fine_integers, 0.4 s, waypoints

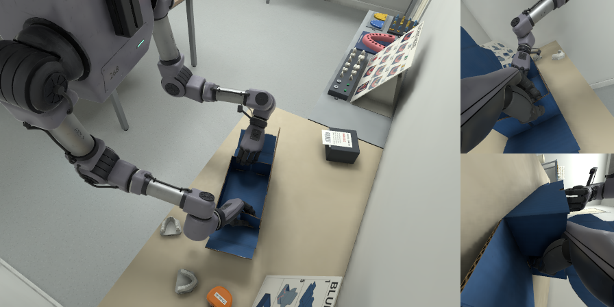R 427 -74 20, 69 9 -72, -5 100 7, 0, tips 13 40 123, 21 54 125, 5 52 126, -11 51 122, -29 53 109. L 347 138 66, -17 -22 -96, -7 98 -21, 5, tips 15 -37 124, 21 -58 125, 5 -57 125, -12 -56 122, -30 -56 109. Base. Camera 479 -512 944, -16 59 -79, 96 29 3
42711,-7445,2005,-282,23797,1104,0,1286,4016,12340,2102,5383,12502,500,5194,12588,-1111,5106,12182,-2936,5320,10891,34654,13777,6605,791,-29443,3169,504,1527,-3729,12353,2136,-5753,12541,500,-5714,12503,-1158,-5629,12175,-3000,-5627,10897,0,0,0

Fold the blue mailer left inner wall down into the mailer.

42396,-7397,1259,-335,23722,1117,0,1718,5816,11655,1988,4406,12115,500,4555,12296,-1116,4866,12084,-2917,5329,10890,35190,16603,11493,1234,-31061,5173,1282,1522,-3386,12413,2154,-6053,12551,500,-5952,12496,-1186,-6029,12178,-3063,-6123,10881,11,-15,-3
